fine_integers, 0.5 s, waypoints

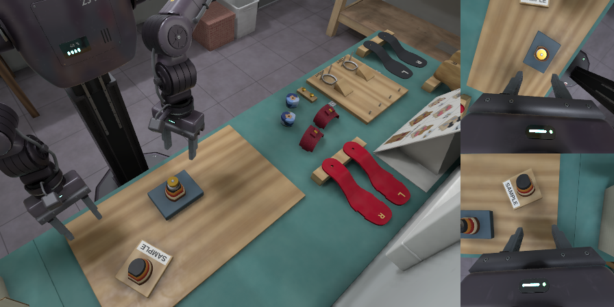R 436 -234 142, 36 3 -93, 9 -100 0, 60. L 439 40 200, 7 -14 -99, -91 -41 -1, 60. Base. Camera 852 -157 796, -44 39 -81, 64 77 2
43638,-23409,14173,-30678,-1423,-5678,5963,43858,3999,20017,25647,-16641,2016,6005,0,0,0

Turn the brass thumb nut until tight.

43610,-23391,14202,-30688,-1422,-5686,5963,43339,8470,20009,29870,-6324,4541,6004,-12,-19,0
